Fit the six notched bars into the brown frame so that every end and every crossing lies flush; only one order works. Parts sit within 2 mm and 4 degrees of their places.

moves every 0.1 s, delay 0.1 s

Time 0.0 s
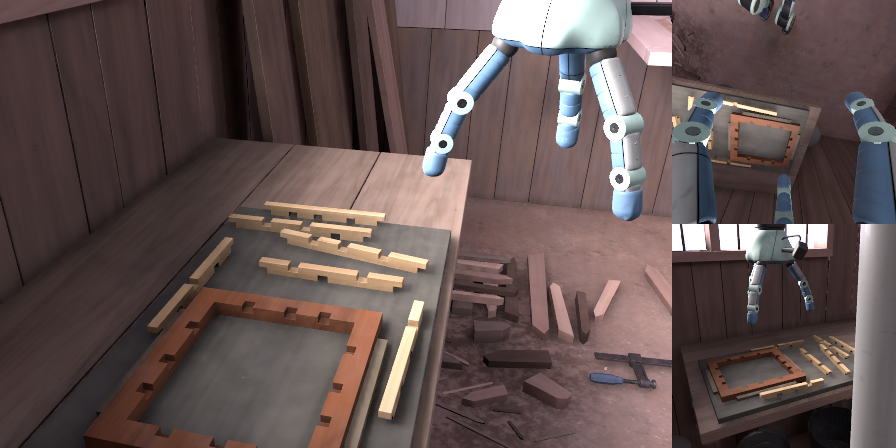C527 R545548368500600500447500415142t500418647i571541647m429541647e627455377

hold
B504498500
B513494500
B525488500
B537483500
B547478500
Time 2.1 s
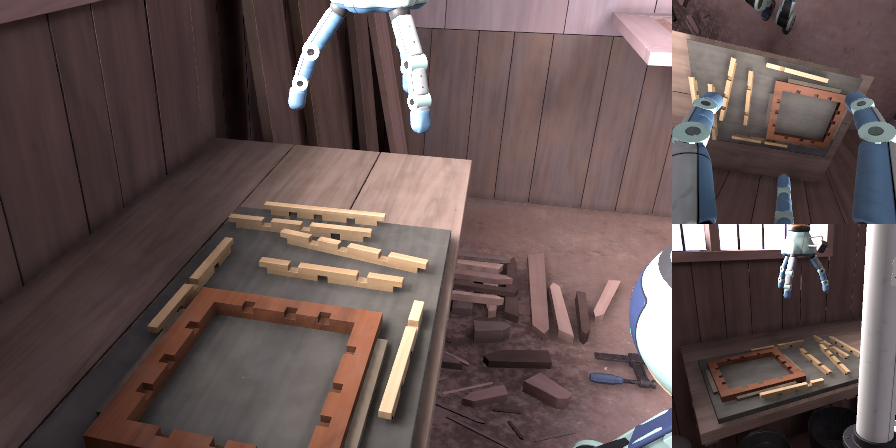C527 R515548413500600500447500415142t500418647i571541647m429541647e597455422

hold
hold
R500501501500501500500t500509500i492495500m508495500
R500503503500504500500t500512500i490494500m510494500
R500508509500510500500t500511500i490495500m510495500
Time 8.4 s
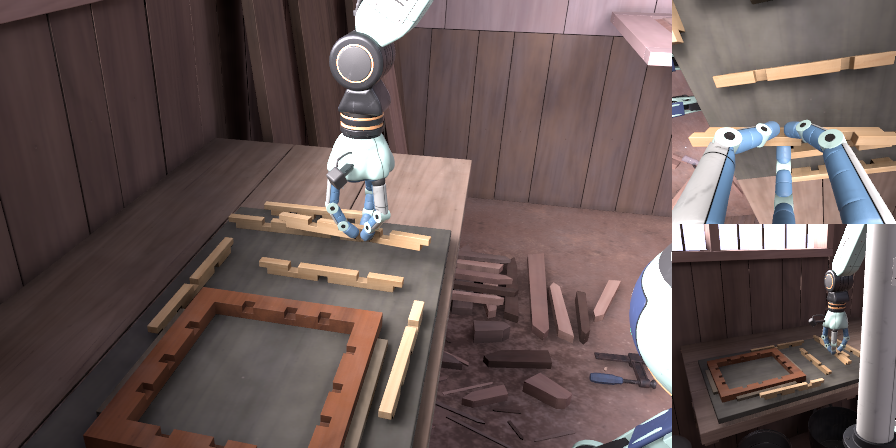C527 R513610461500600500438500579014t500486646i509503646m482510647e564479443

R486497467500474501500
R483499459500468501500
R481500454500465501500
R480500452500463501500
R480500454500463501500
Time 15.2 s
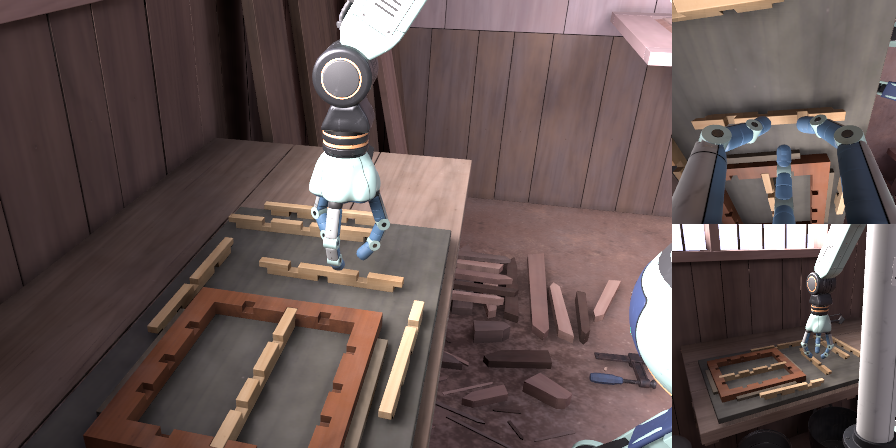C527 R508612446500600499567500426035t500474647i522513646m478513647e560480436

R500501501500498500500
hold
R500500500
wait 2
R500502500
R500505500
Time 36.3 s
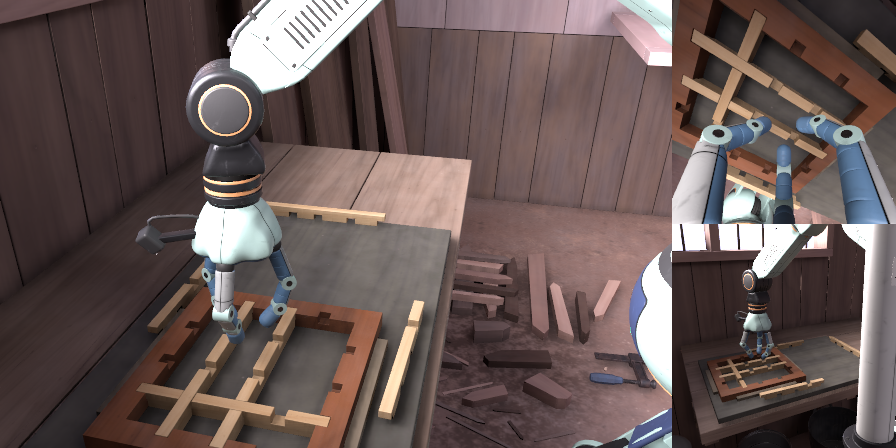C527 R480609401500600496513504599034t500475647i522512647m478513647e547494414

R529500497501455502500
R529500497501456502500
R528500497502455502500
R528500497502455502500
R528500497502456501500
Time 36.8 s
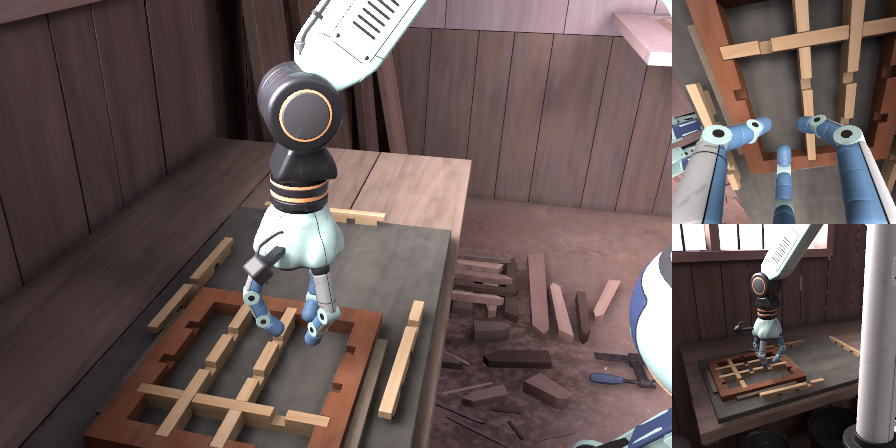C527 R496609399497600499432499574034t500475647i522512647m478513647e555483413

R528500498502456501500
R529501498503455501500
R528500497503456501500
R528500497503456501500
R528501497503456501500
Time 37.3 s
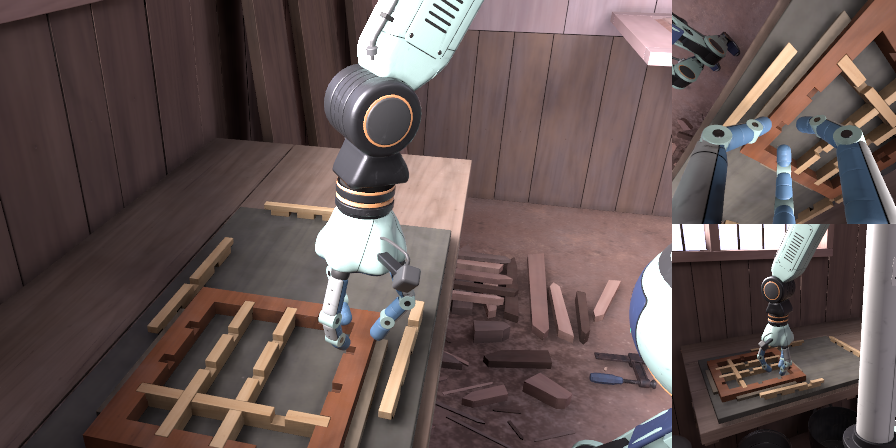C527 R512609397495600500400495498034t500475647i522512647m478513647e562476412

R525503497503460500500
R522506498503465500500
R518507499503472500500
R513507499502480500500
R508505499501489500500
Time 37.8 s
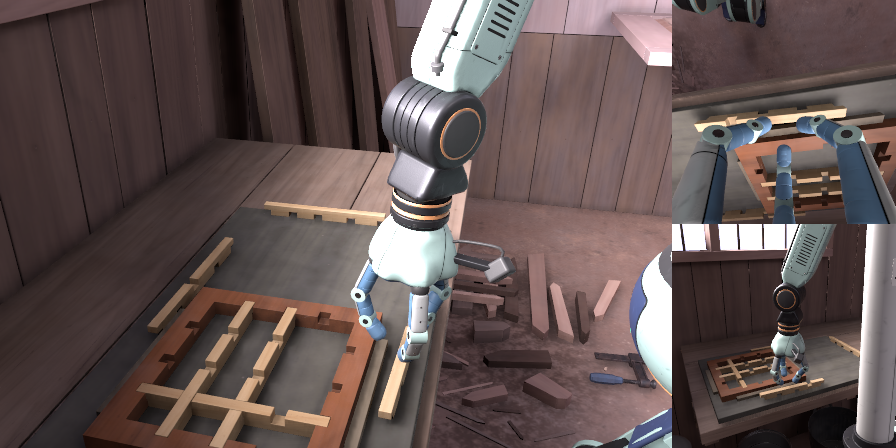C527 R524612396493600502423496437034t500475647i522512647m478513647e567472411

R503503500500495500500
hold
hold
hold
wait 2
R500502500
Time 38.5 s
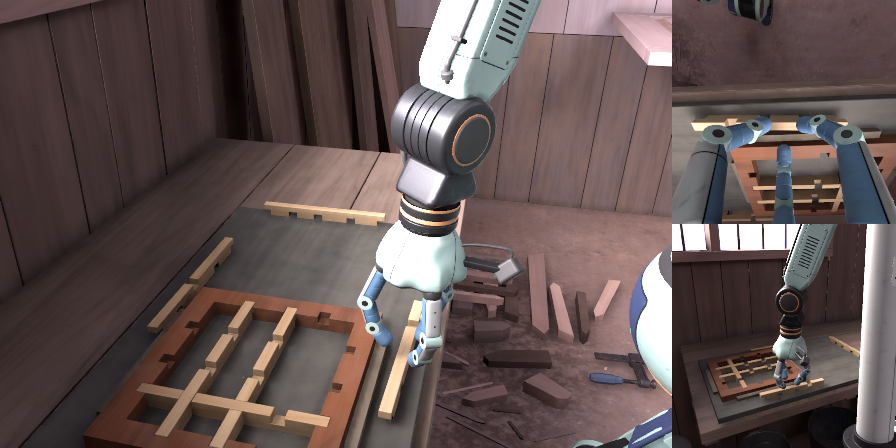C527 R525613396492600502428496431034t500475647i522512647m478513647e566472411

R500505500501500500500
R499509500
R499512499
R500513500
R500511500t500505500i496498500m505497500
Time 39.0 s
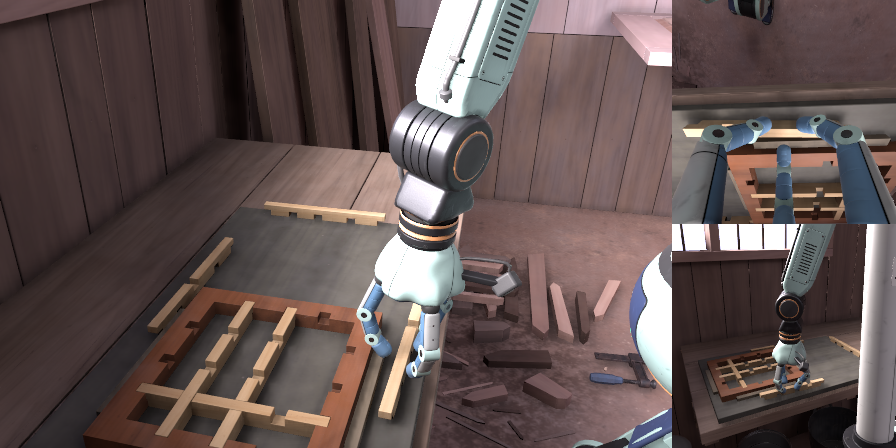C527 R525618396493600503428496431034t500475647i522512647m478513647e563475410

R500507500
Rt500505500i496498500m505497500
Rt500505500i495497500m505497500
R500500500t500505500m505497500
Rt500505500i495497500m505497500
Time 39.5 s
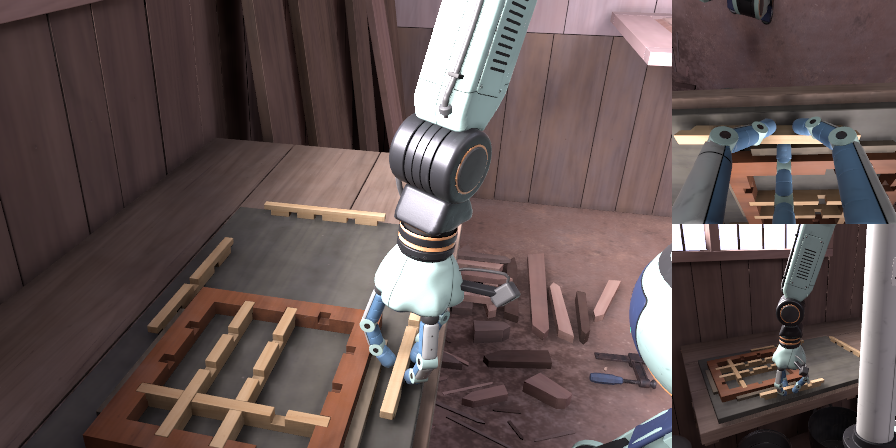C527 R525620396492600502428496431022t500481647i517510647m483509647e561477409

Rt500500499i495497500m501500499
Ri495497500
Ri494497499
Ri493497499
Rt500499500i493498499
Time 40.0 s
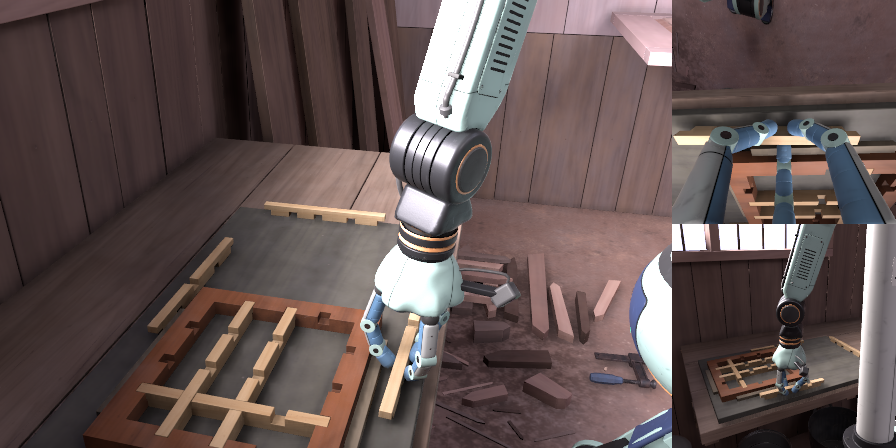C527 R525620396492600502428496431018t500482646i512506647m483510647e561477409

Rt500502500i495499498m505497498
Rt500503499i495499497m507496497
R500498500
R500494500
R500487500
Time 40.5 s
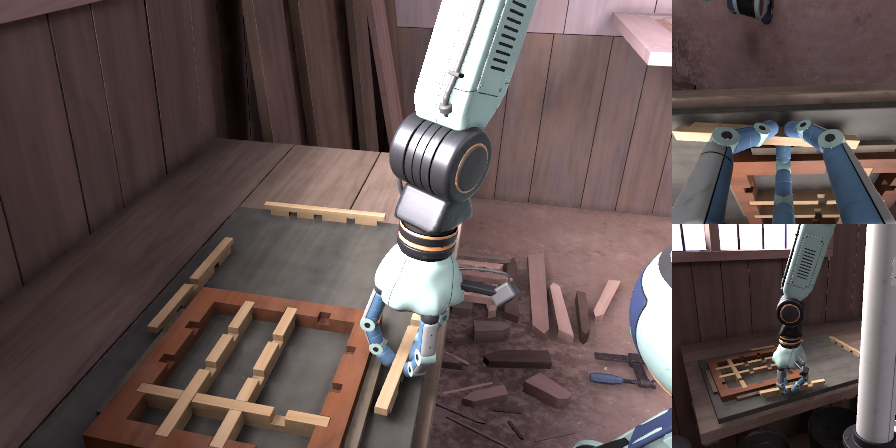C527 R525619396492600502428496431015t500484646i510504646m483509647e562476409

R500481500
R498479500500502499500
R494482501499506499500
R484488504499515499500
R473494506499525499500
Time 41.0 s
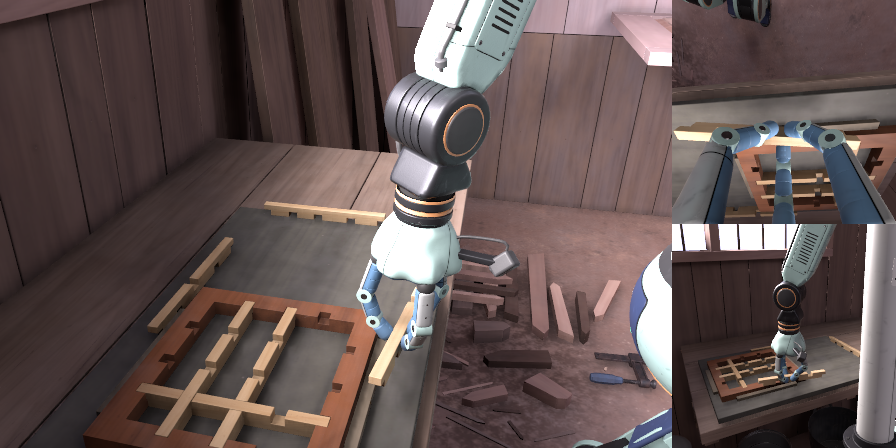C527 R523610396493600502423496436015t500484646i510503646m483509647e567471411

R463498508499534498500
R456499510499541498500
R454500511499544498500
R453500511500545498500
R454500510500543499500
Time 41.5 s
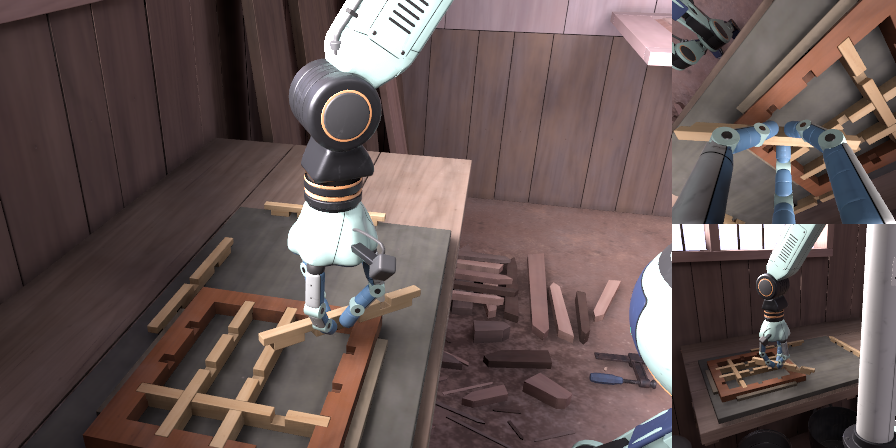C527 R501609402500600503400500504015t500484646i510503646m483509647e559479413

R456501510501541499500
R463503508501535499500
R470506507501528500500
R479507505501520500500
R489507502501511500500
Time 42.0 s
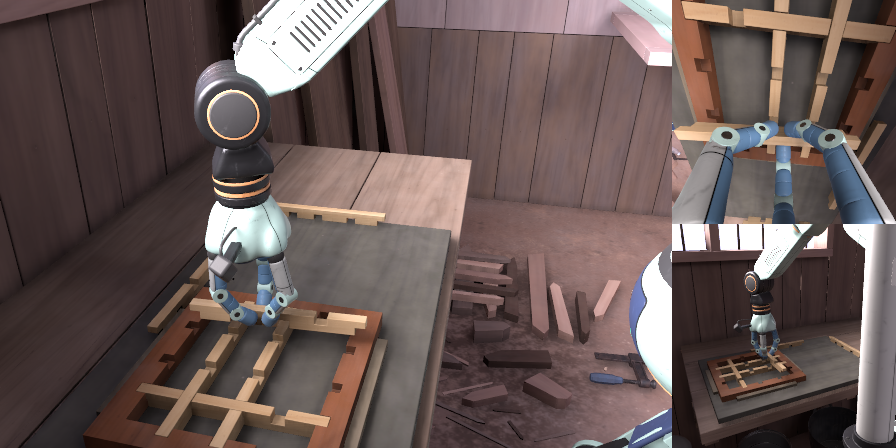C527 R481611406505600503423502564015t500484646i510503646m483509647e547493414

R495505501501505500500
hold
R500501500
hold
R500500500
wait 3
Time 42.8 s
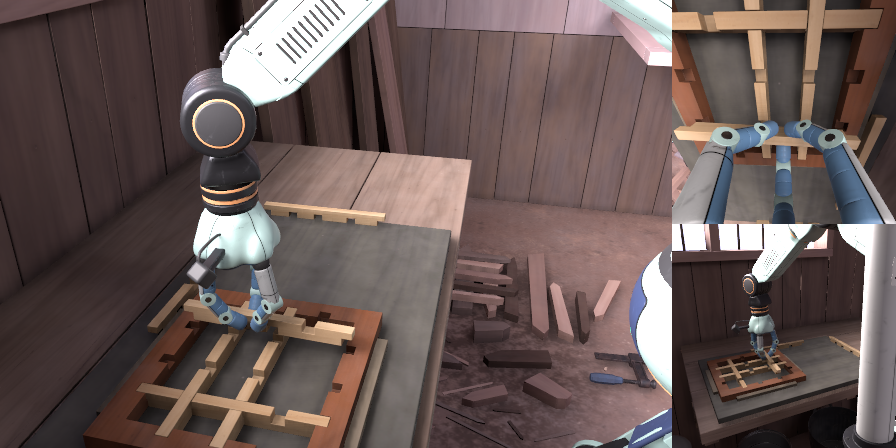C527 R479612407505600503428501570015t500484646i510503646m483509647e545497414

R500500500500499500500
R501502499501497501500
R501504499501496501500
R501506499
R500508500500499500500
R500509500
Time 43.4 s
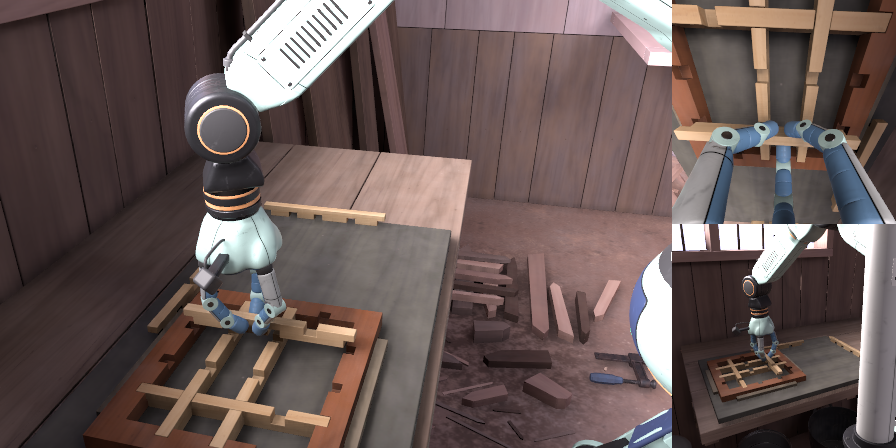C527 R479615407504600504425500567015t500484646i510503646m483509647e544498414

R500509500
R500506500
R499503500
hold
R500501499
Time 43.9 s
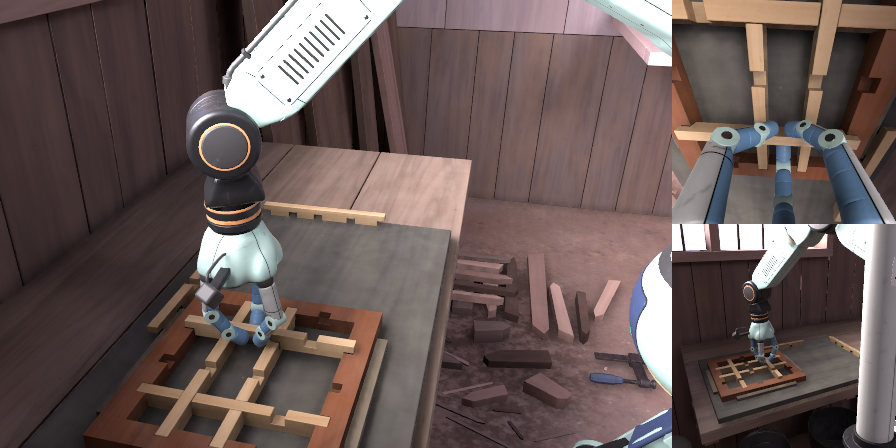C527 R479618407504600504425500566015t500484646i510503646m483509647e543500414

hold
R501501500
R501501502
R500501502
R499502500
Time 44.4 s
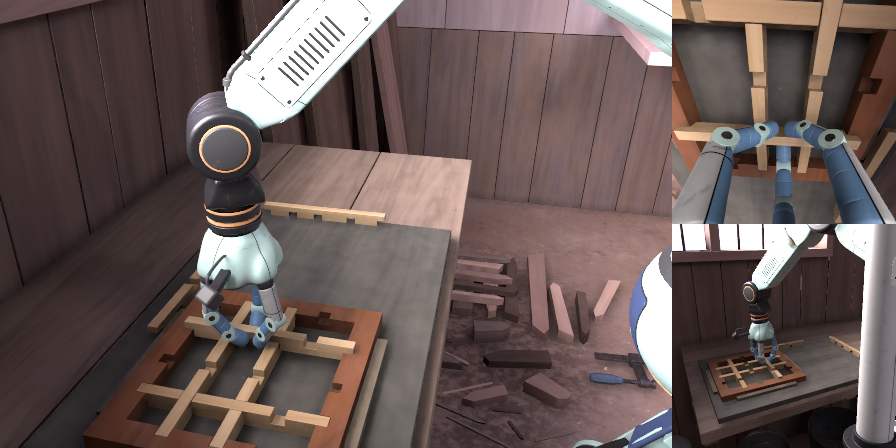C527 R479618407504600504425500566014t500484645i510503646m483509647e543500414

R500502499
R500502499
R500502500
hold
hold
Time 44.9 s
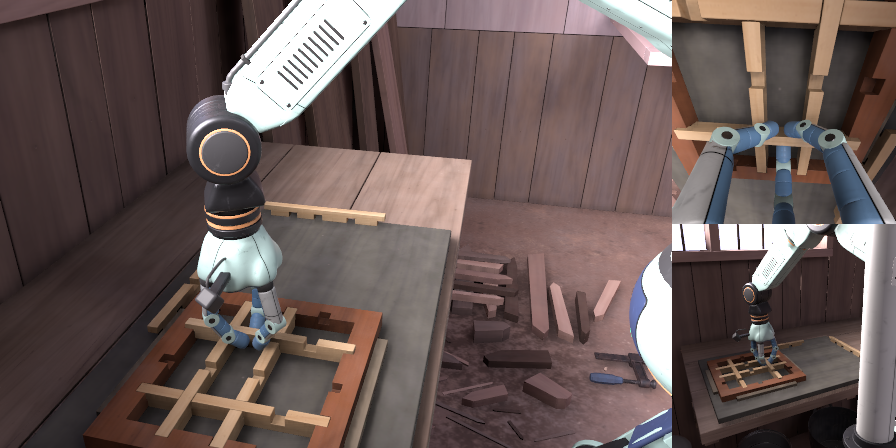C527 R479619407504600504425500566014t500484645i510503646m483509647e543501414

hold
R499500500501500499500t500499500i498501499m506498498
R497499501t500498501i502503500m503499499
R497496501500500499500t500495501i507506500m500501499
R498493501i508507501m499502500
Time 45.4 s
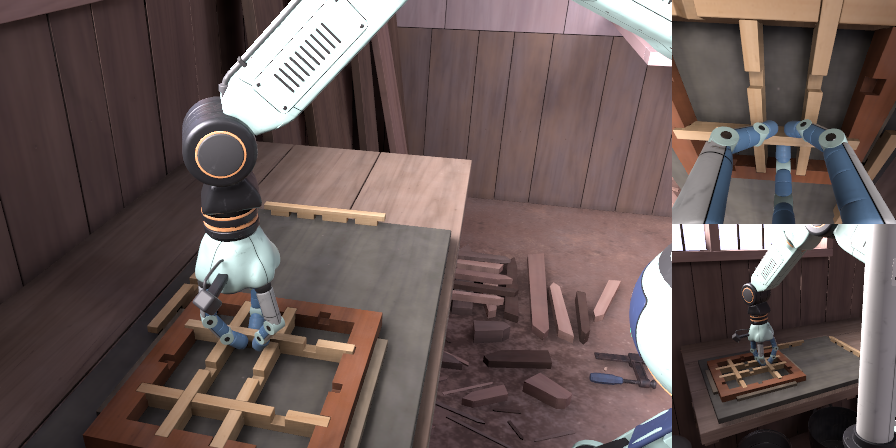C527 R478619407505600505425500566016t500483646i511504646m483509647e543502413

R499492500t500496501i508507501
R499492500t500495500i510508501m496503500
R499493502500498500500t500495500
R498493505500495500500i504502500
R495491511499487499500i501500500m498501500
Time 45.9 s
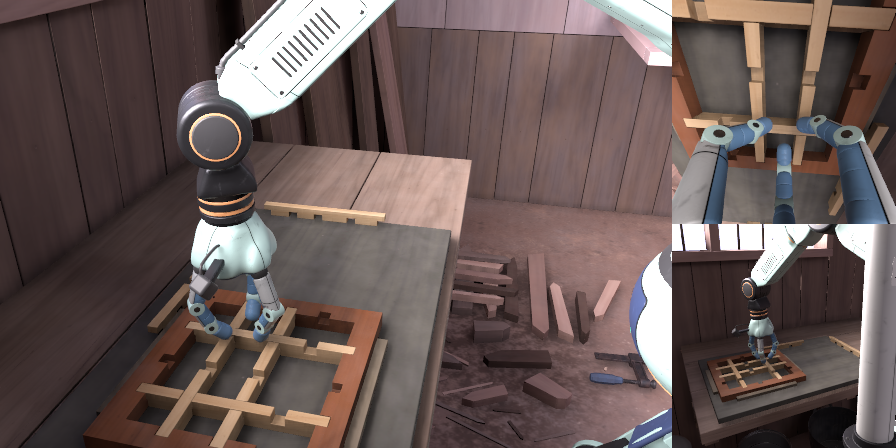C527 R478615408505600505424501565034t500475646i522513647m479512647e543500414

R490489519498479499500
R485490527497470500500
R482492533497463500500
R481496537497459500500
R481499537497458500500
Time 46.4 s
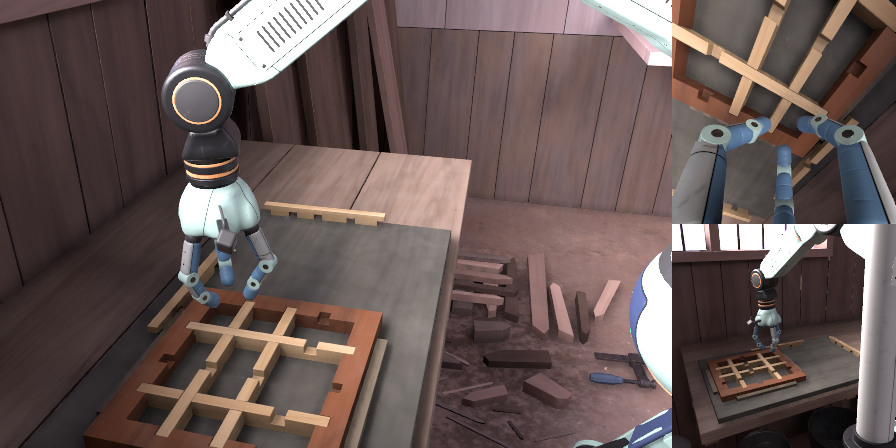C527 R470610423504600503401503510035t500474646i522513647m478513647e542502422

R481500536498458501500
R481501535498460501500
R483503531498464501500
R485506527499469501500
R489507521499476501500
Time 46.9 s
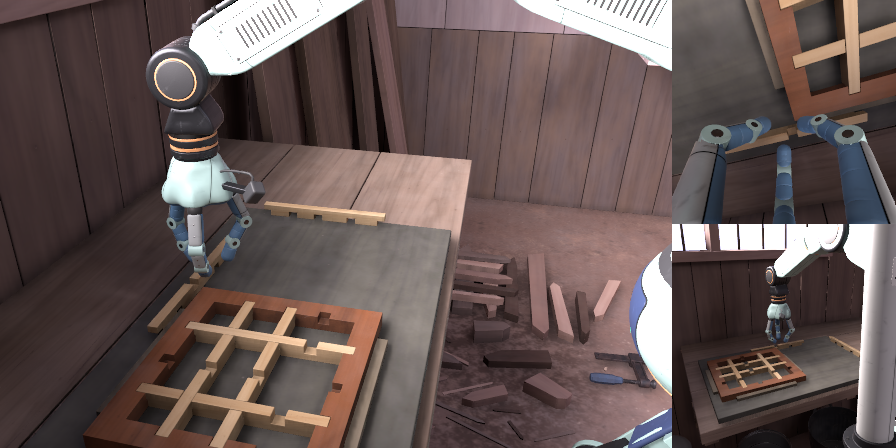C527 R461611440501600500416501446035t500474646i522513647m478513647e539511430

R493507514499483501500
R496504508500490501500
R498501503
R499501501
R500501500500500500500
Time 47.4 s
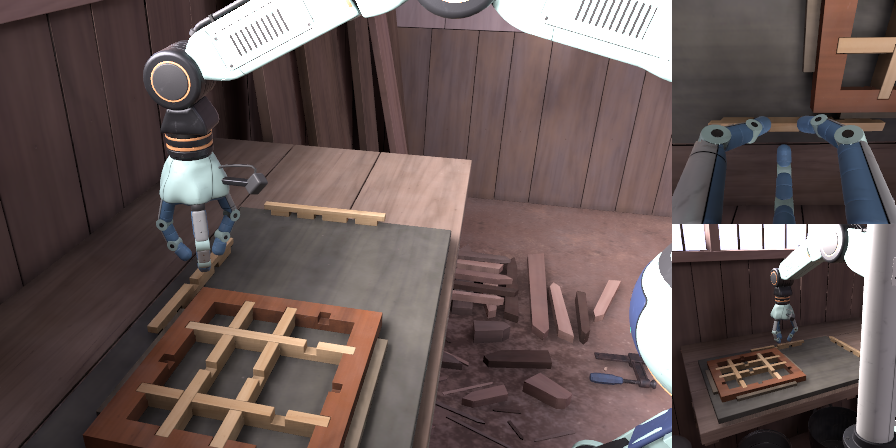C527 R458613446500600500430500429035t500474646i522513647m478513647e537518433

hold
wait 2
R500502500
R500505500
R499509500
R499512500
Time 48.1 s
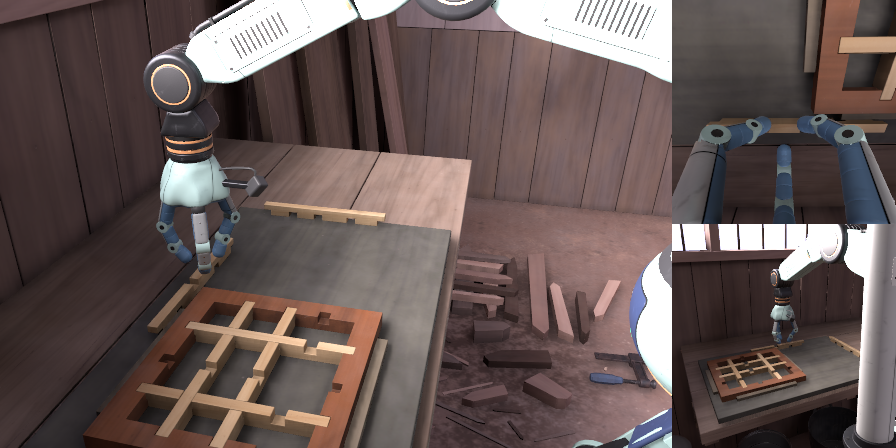C527 R458614446500600500430500429035t500474646i522513647m478513647e537518433

R500513500
R500511500t500505500i496498500m505497500
R500507500
Ri496498500
R500501500t500505500i496497500m505497500
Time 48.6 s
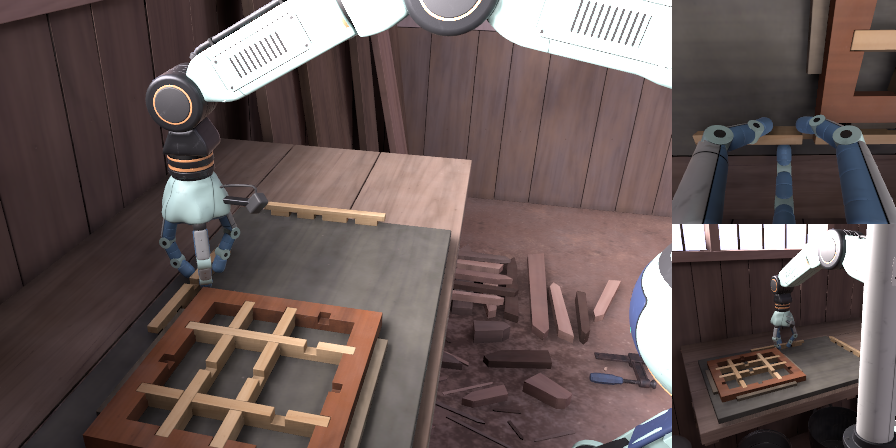C527 R458620446500600500430500429029t500478646i520512647m481511647e536522434

Rt500505500i496497500m505497500
R500500500i496497500m505497500
Rt500499500i495498500m501499499
Rt500499500i495498500
Ri495498500
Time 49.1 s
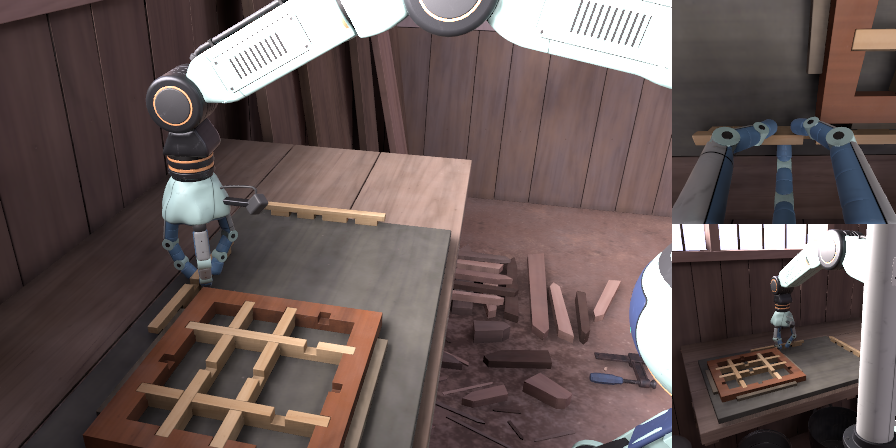C527 R458620446500600500430500429020t500481647i515508647m484509648e536522434

Ri494497499
Rt500504499i495498498m506497498
Rt500504498i496498497m507497497
hold
R500497500
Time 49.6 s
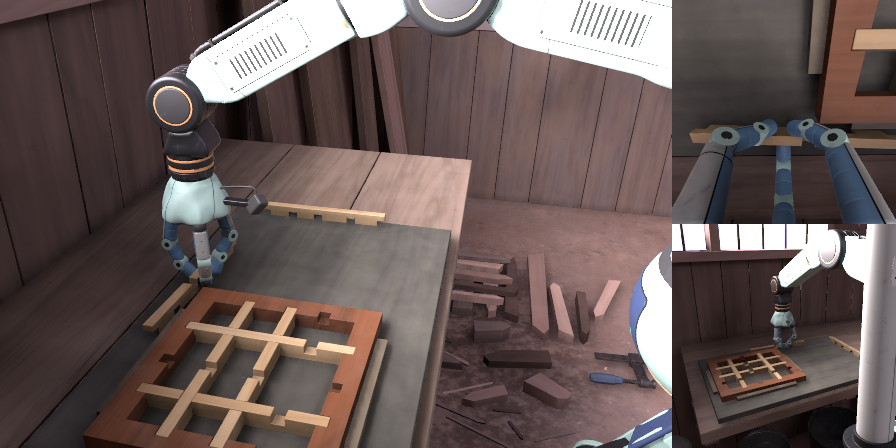C527 R458620446500600500430500429017t500483646i512505647m483509647e536522434

R500494500
R500487500
R500481499
R502479498
R504482495
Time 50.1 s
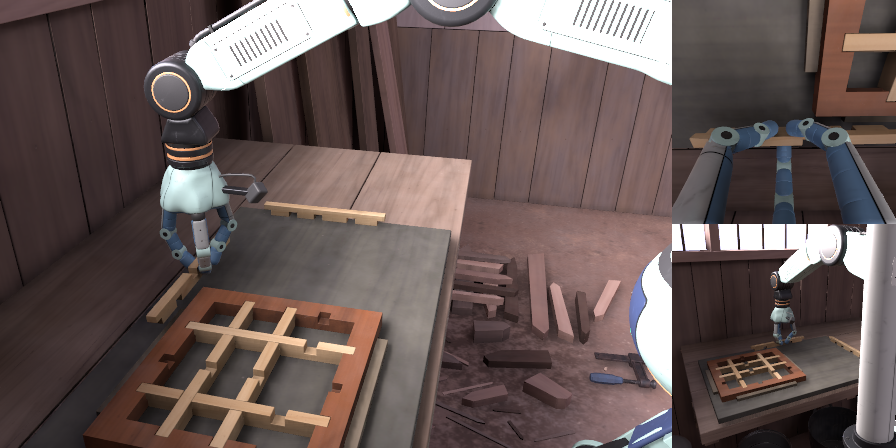C527 R458615446500600500430500429016t500484646i512504646m484509647e537519433

R511488486500499500500
R518493477
R525497468500500501500
R530499461
R533499458499500501500
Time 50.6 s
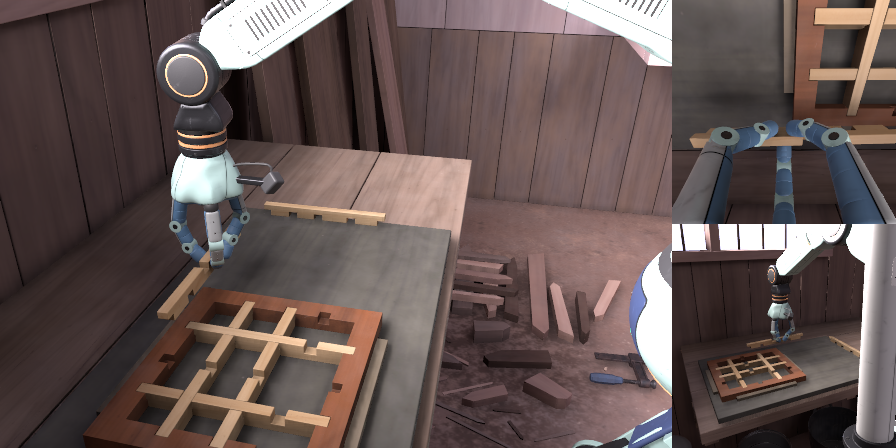C527 R465609436499600500430499428016t500484646i512504646m484509647e542504429

R533500458
R534500457499500501500
R532500458
R532500459499500501500
R530501462
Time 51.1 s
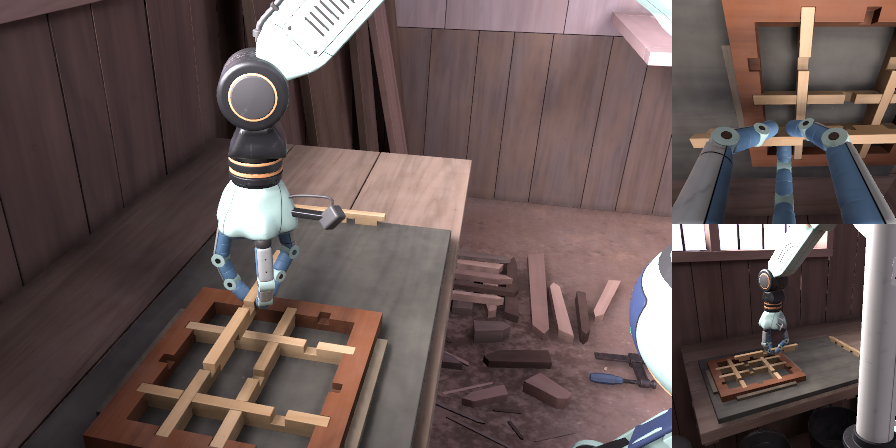C527 R483609412496600499430497429016t500484645i512504646m484509647e551489419

R525503468
R520507474499500500500i496501499m506496498
R514508482
R508508490
R503506495
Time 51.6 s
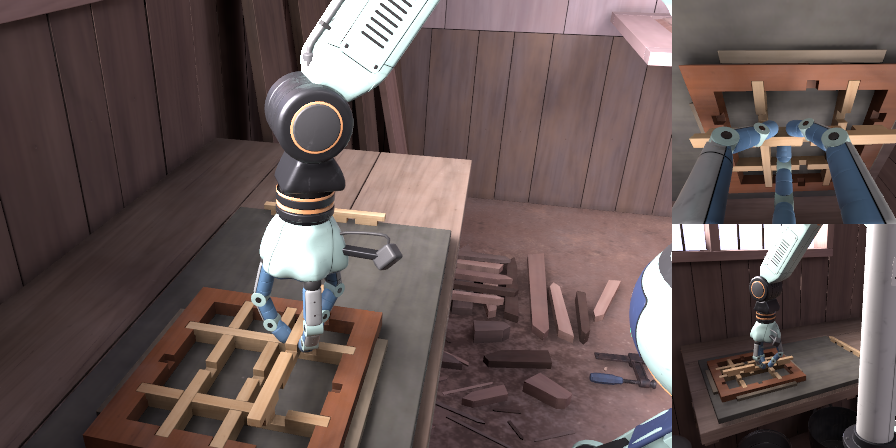C527 R496612396495600498430495429016t500484645i512505646m484509647e555483411

R501503498
hold
hold
hold
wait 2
R500500500500500501500
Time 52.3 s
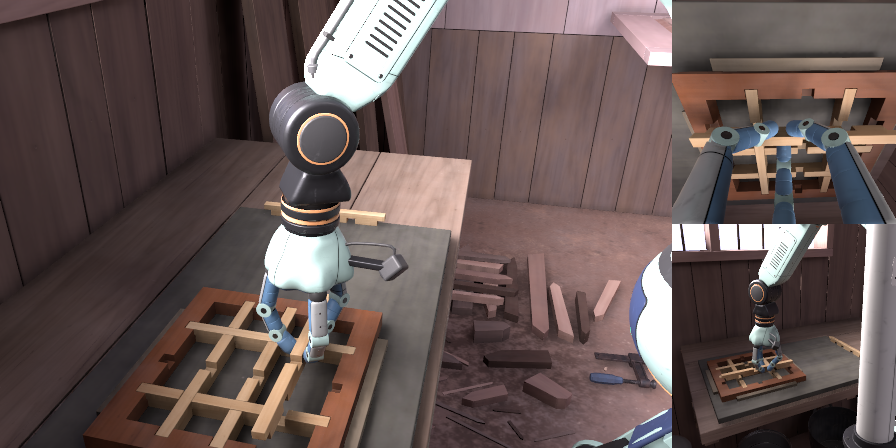C527 R497613394495600498430495428016t500484645i512505646m484509647e554484411

hold
R500501500501500502500
R500503499501500503500
R500506499501500502500
R500508500501500501500
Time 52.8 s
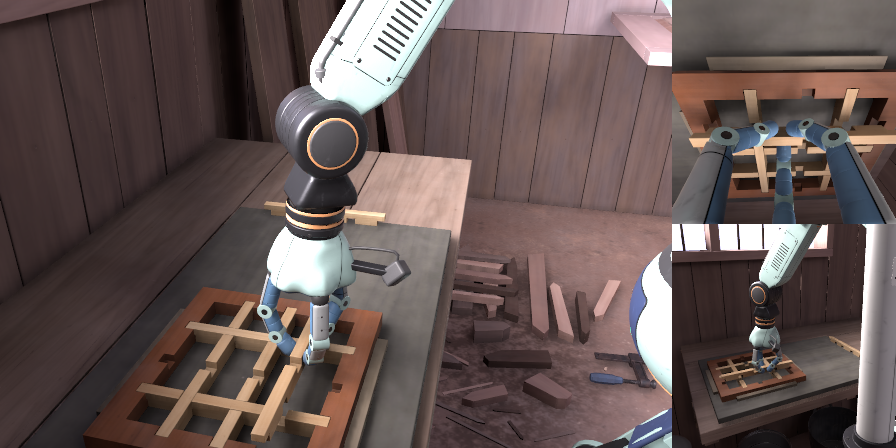C527 R496614394492600499430494428016t500484645i512505646m484509647e555484410

R500508500
R500508500
R500506500
hold
R500501501
